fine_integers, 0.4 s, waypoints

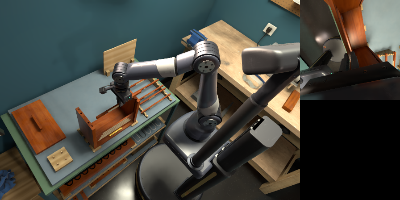R 386 306 304, 0 -3 -100, 100 1 0, 8. Base. Camera -63 687 1146, 36 -49 -79, -65 -74 17
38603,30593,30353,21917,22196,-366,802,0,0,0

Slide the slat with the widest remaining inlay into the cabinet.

37511,33695,28934,21957,22236,-310,2,12,-17,0
